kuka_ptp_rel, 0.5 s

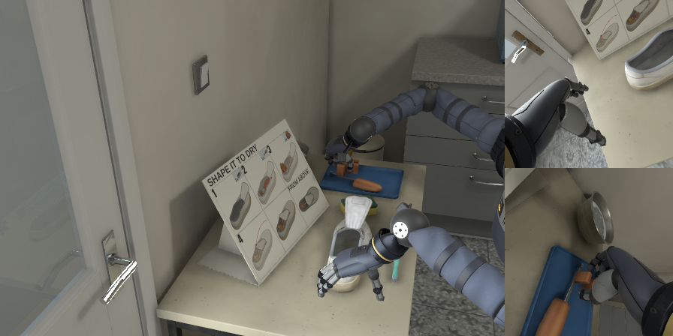R joints 105 51 -103 105 57 -100 70, 551 -340 54, -19 -37 -91, 89 -46 0, 27, tips 15 17 124, 15 75 125, 6 44 74, -10 40 66, -21 39 60. L joints 110 79 -93 118 83 -71 33, 490 333 111, 0 -2 -100, -99 14 0, 96, tips 15 13 123, 21 -106 124, 4 -106 125, -13 -107 122, -28 -105 102. Torso joints 503. Camera 485 1271 905, 19 -86 -47, -98 -20 -4

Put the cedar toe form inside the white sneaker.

R: GRIP(17.5)
R: SET_thumb({thumb_x 0.2, thumb_y 5.0, thumb_z 0.1})
R: SET_index({index_x 0.1, index_y -4.8, index_z 0.1})
